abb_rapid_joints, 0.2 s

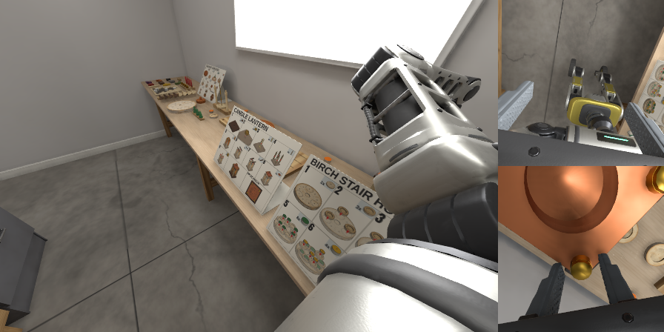R joints 108 43 96 67 70 78 111, 176 -718 1044, 0 0 -100, 61 79 0, 42. L joints 157 31 -107 83 146 -115 57, 305 152 1414, 0 0 -100, 0 -100 0, 110. Torso joints 489. Base. Head -35 40. Camera 110 -49 1372, 63 -44 -64, -57 -82 0
T_ROB_R: MoveAbsJ [108.5,43.5,96.2,66.6,69.8,78.4,110.5], vmax, fine, tool0;
T_ROB_R: g_MoveTo 41.9;
T_ROB_L: MoveAbsJ [157.4,30.8,-107.2,83.5,146.0,-115.3,56.9], vmax, fine, tool0;
T_ROB_L: g_MoveTo 110.0;
Set_torso [488.6];
Set_base [0.0,0.0,0.0];
Set_head [-34.9,39.9];

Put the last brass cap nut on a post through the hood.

T_ROB_R: MoveAbsJ [108.6,43.5,96.1,66.6,69.7,78.5,110.5], vmax, fine, tool0;
Set_base [0.3,0.0,0.0];
